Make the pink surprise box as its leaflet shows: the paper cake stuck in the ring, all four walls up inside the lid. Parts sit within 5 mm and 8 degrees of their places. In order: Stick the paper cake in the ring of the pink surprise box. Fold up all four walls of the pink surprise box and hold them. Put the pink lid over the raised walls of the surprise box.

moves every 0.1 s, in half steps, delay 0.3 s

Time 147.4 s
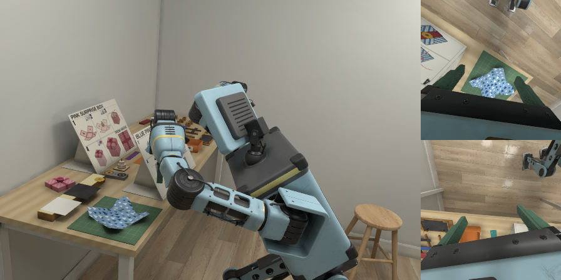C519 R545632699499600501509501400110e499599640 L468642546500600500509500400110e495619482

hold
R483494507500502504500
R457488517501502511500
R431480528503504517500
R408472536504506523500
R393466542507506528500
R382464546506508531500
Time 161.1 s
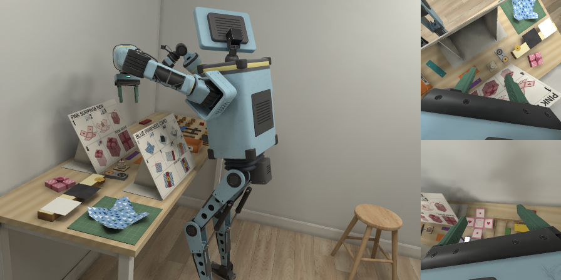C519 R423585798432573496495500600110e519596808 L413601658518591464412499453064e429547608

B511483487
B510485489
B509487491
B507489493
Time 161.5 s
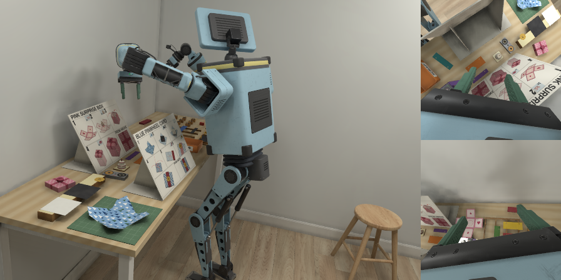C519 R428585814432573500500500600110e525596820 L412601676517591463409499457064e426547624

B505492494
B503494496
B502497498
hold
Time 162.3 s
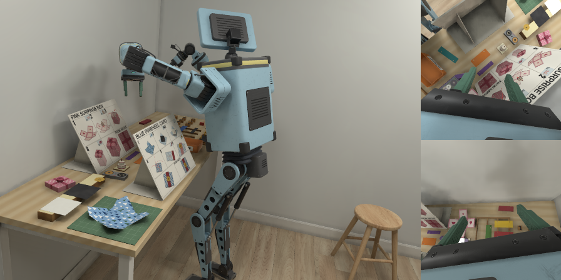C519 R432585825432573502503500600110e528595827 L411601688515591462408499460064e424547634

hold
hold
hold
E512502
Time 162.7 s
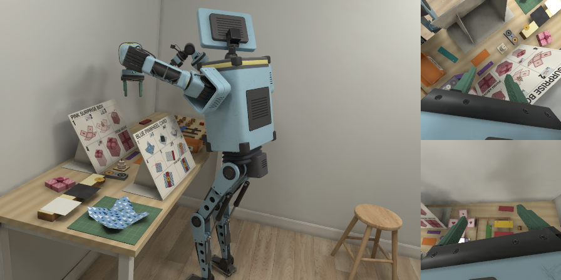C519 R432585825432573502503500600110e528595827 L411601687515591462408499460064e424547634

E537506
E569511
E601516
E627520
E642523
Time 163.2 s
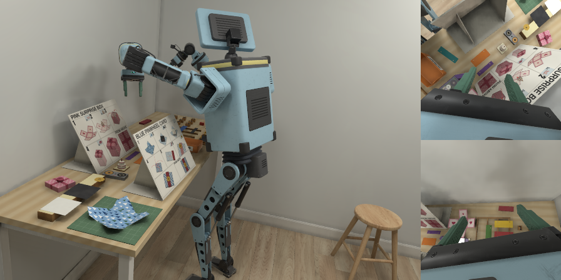C519 R432585825432573502503500600110e528595827 L411601687515591462408499460064e424547634

E645524
E635522
E615518
E584513
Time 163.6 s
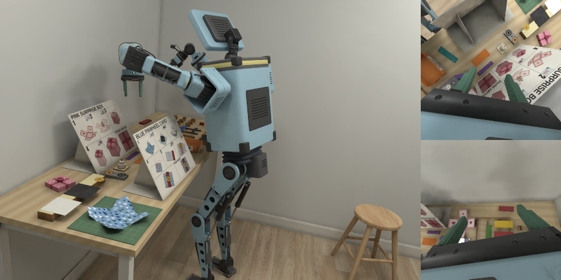C519 R432585825432573502503500600110e528595827 L411601687515591462408499460064e424547634

E549508
hold
hold
hold
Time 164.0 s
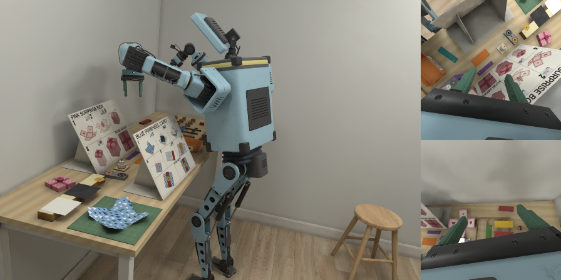C519 R432585825432573502503500600110e528595827 L411601687515591462408499460064e424547634

hold
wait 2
R503516482 L499514490
R508536461500502500500 L499530480
R511554443500504500500 L496544472
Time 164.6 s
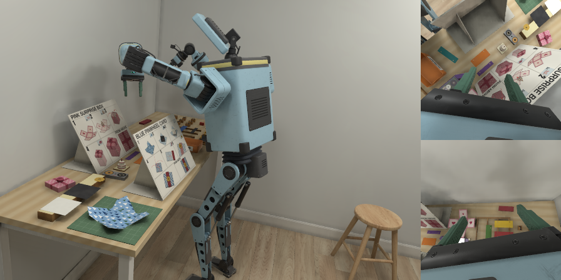C519 R432585825432573502503500600110e528595827 L411601687515591462408499460064e424547634

R512560433500504500500 L496552466
R513570425500504500500 L496558460
R515576417500506500500 L495562458
R517578415500506498500 L495564458e508524465
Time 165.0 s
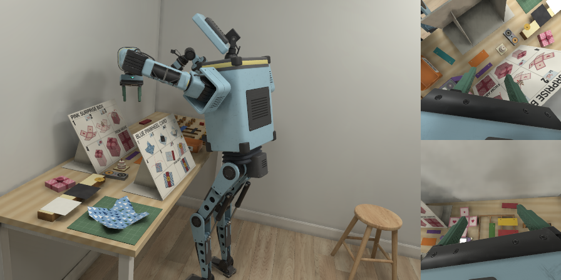C519 R434596814432573504505500600110e531604825 L411610682515591462408499460064e424552629

R517578415500506498500 L493564456
R517578415500506500500e504558462 L493564456
R515578415498504500500e503558458 L493564456
R515578415498504500500e503552458 L493564456
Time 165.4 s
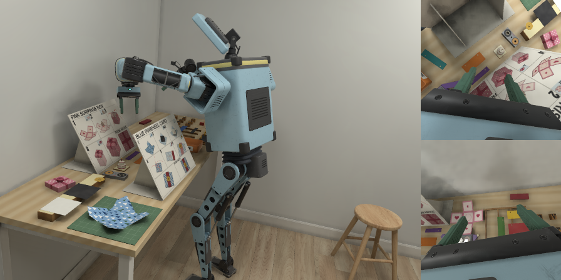C519 R438613795432573507510500600110e533616820 L409624672515591462408499460064e425559621

R515578417500506500500e503548456 L493564456
R517580415500506498500e503548452 L493564456500500498500e512536471
R517578415500504498500e503546448 L493562456
R515578415500506500500 L493564456
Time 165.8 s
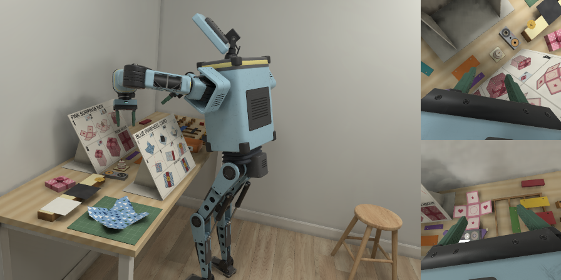C519 R442632774432573510514500599110e534628810 L408640661516591462408500460064e427565615

R515578417500506500500 L495564458e513532477
R515572425500504500500 L500560464
R514560435500502500500 L500552472
R509544451500502500500 L501538482
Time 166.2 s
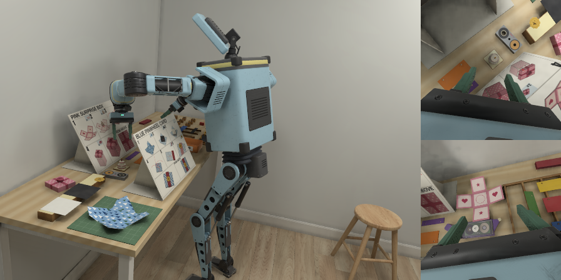C519 R445648758433573512518500598110e535638798 L407653653517591462408500460064e430573610

R506530468 L503526488
R503514484 L504512494
L502504498
hold
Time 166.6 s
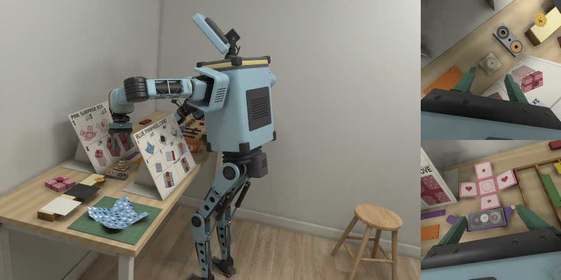C519 R448658746433573514520500598110e536643791 L407662648516591462408500460064e431576609

hold
hold
L502516494
L503534488502498500500
L505546482
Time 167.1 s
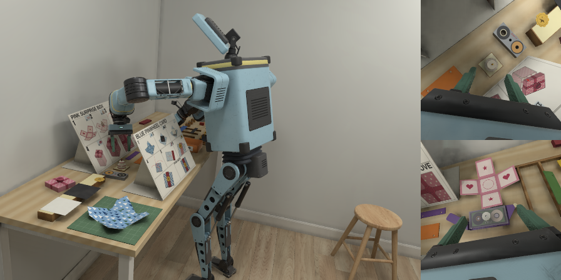C519 R448658746433573513520500598110e536643791 L408662648516591462408500460064e431576609

L507550480
L507548482e506522494
L505540486500500502500
L505528488
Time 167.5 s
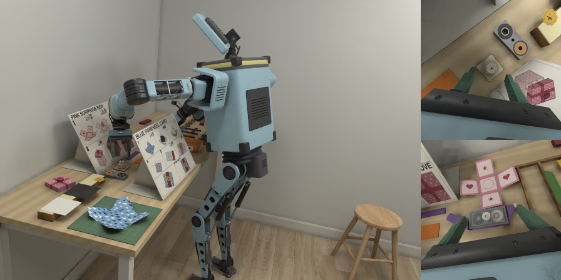C519 R448658746433573513520500598110e536643791 L409672644517591463409501460064e431578609

L504518494
L502510496
hold
hold
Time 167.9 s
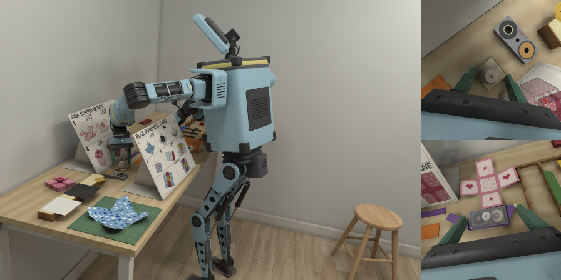C519 R448658746433573513520500598110e536643791 L410678641516591463408500460064e431582608

hold
L500500500500500500473
hold
hold
hold
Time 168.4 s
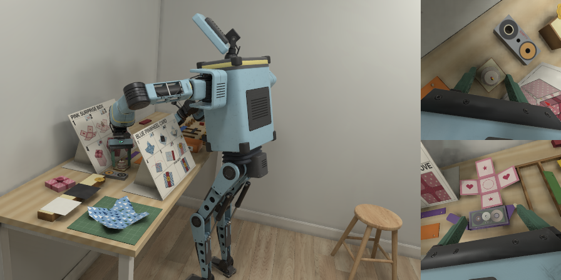C519 R448658746433573513520500598110e536643791 L410679641516591463408500460057e431582608

L500500500500500500496
hold
L500496500
L500490500
L500478506502502500500
L503462516502508500500
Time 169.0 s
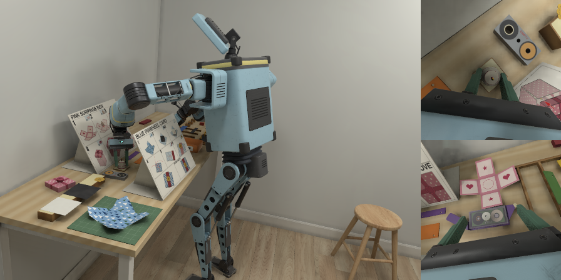C519 R448658746433573513520500598110e536643791 L410679641516591463408500460038e431582608

L506452538506520498500
L510452564512538495500
L511456587514552495500
L512464605516560497500
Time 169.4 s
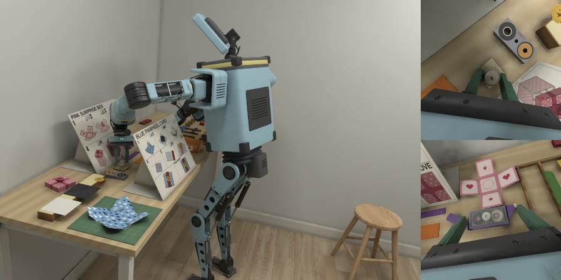C519 R448658746433573513520500598110e536643791 L410672644514592464407501464038e433580606

L509470614516562497500e464488560
L509478618512562497500
L507482620512562499500
L507488618510560501500
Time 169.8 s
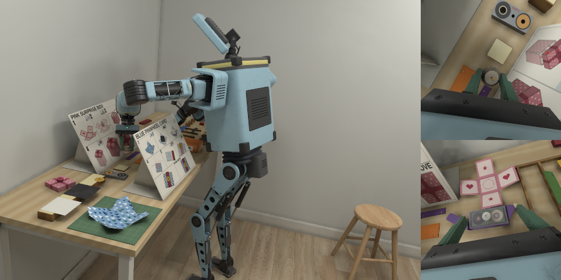C519 R448658746433573513520500598110e536643791 L413664664504595471400505504038e427578615

L503490618508560504500e469492588
L501494620508562506500e476492594
R500500500 L497496622506562506500e482496595
L495498621504562508500e488498597
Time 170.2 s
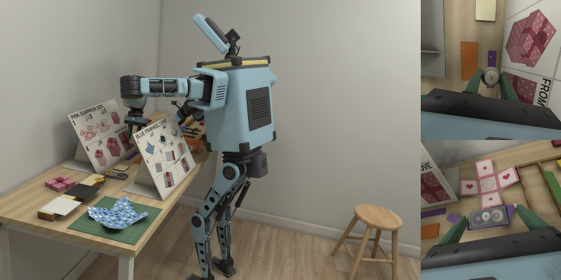C519 R448658746433573513520500598110e536643791 L414660690492597479413504550038e419576634

L493504621503564510500e492502597
L491506621501564512500e500504596
L489512619499564514500e506506596
L485518615499564516500e514508591
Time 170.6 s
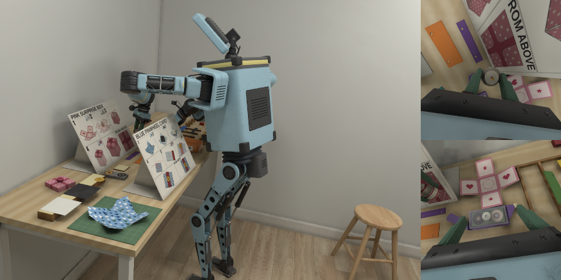C519 R448659746433573513520500598110e536643791 L413659717480597489446498584038e416576656

L486530601497560518500
L485534581497554518500
L489542553495540514500
L492540529498522508500
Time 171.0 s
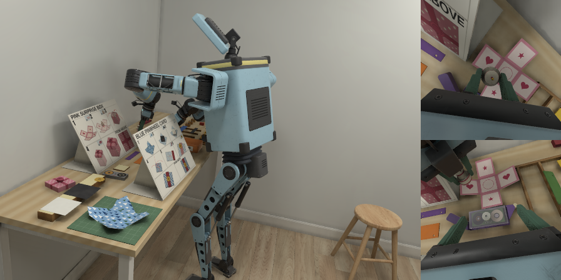C519 R448658746433573513520500598110e536643791 L411663743467594501493497600038e419578676

L495530510
L496514500500502500500
hold
hold
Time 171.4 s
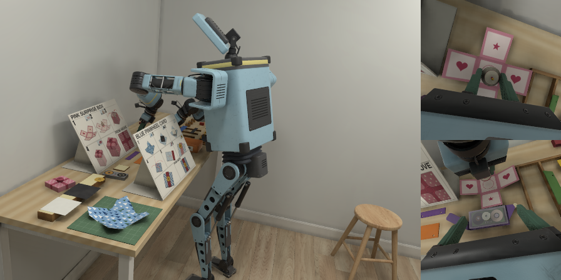C519 R448658746433573513520500598110e536643791 L409671754460591508519500598038e421583683

L500500500
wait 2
L500510498500500502509
L500522498500502502500
L500526498
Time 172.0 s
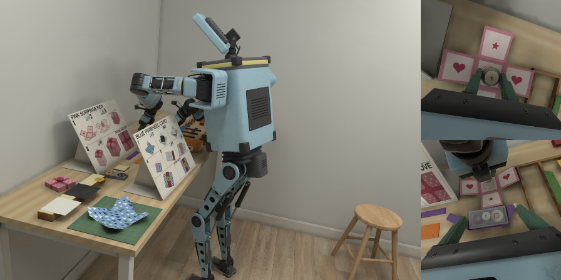C519 R448658746433573513520500598110e536643791 L408672754460591508519500598038e421584683

L500524498500502500500
L500522500
L500520500
L500514500
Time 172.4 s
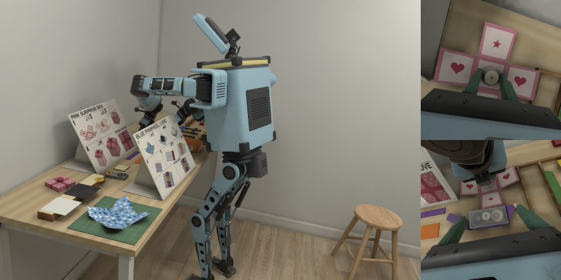C519 R448658746433573513520500598110e536643791 L408677753460591508520500598039e422587684

L500510500
L500506500
hold
hold
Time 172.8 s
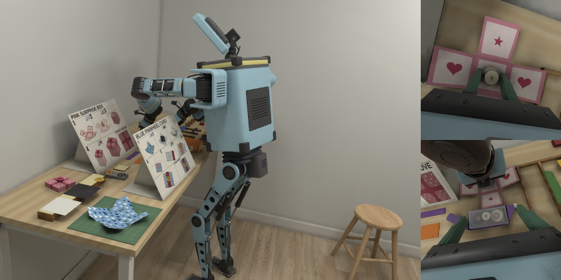C519 R448658746433573513520500598110e536643791 L408680754460591509521500598039e422589684

L500504500
hold
hold
L500500500
L500496500
hold
L500496500
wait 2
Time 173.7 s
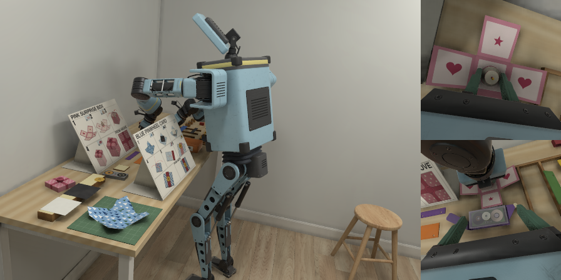C519 R448658746433573513520500598110e536643791 L408680754460591509521500598039e422589684

hold
L500500500500500500514
L500500500500500500510
hold
hold
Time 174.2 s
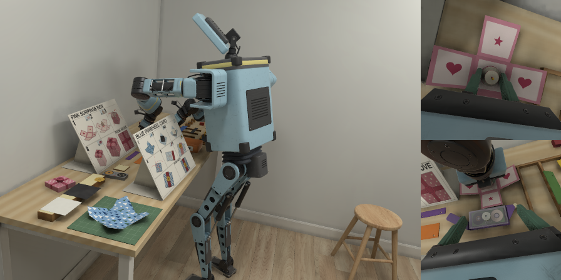C519 R448658746433573513520500598110e536643791 L408680754460591509521500598039e422588684

R496504500 L498502500498500494500
R486512503 L492502502497500484500
R476520505500502498500 L486502503494500474500
R468526508 L480500503492500466500
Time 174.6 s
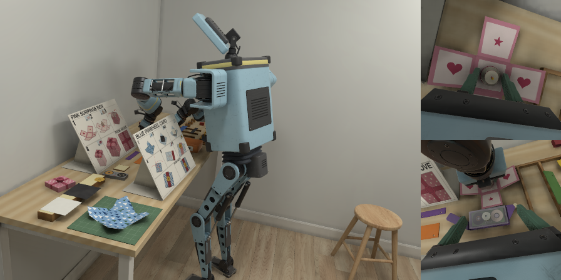C519 R448658746433573513520500598110e536643790 L408680754460591508521500598049e422589684

R464530506498500498500 L478500505492500460500
R460532508 L478500507491500458500
R459534511 L478500507494500462500
R458534509500498498500 L474498506494500470500
